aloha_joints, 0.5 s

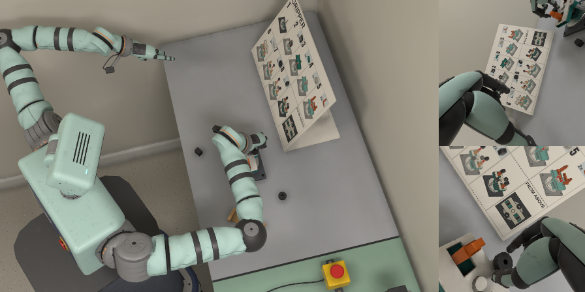R joints 79 44 -67 100 77 -101 112, 563 -95 95, 0 0 -100, 99 -14 0, 19, tips 12 17 105, 13 59 105, 5 37 56. L joints 35 104 -23 127 92 -36 8, 477 301 224, 45 8 -89, -64 73 -26, 61, tips 13 11 103, 13 -89 104, 5 -37 63. Torso joints 246. Base. Camera 74 -784 1838, 21 40 -89, 81 -59 -7
[0.610, 1.817, -0.400, 2.208, 1.599, -0.630, 0.146, 0.75, 0.013, 0.011, 0.103, 0.013, -0.089, 0.104, 0.005, -0.037, 0.063, 1.385, 0.768, -1.177, 1.744, 1.349, -1.764, 1.957, 0.24, 0.012, 0.017, 0.105, 0.013, 0.059, 0.105, 0.005, 0.037, 0.056, 0.246, 0.000, 0.000, 0.000]

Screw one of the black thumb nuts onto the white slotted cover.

[0.615, 1.808, -0.401, 2.205, 1.598, -0.640, 0.149, 0.75, 0.013, 0.010, 0.103, 0.013, -0.089, 0.104, 0.005, -0.037, 0.063, 1.399, 0.713, -1.169, 1.630, 1.331, -1.723, 1.889, 0.11, 0.013, 0.019, 0.104, 0.013, 0.060, 0.105, 0.005, 0.037, 0.061, 0.246, 0.000, 0.000, 0.000]
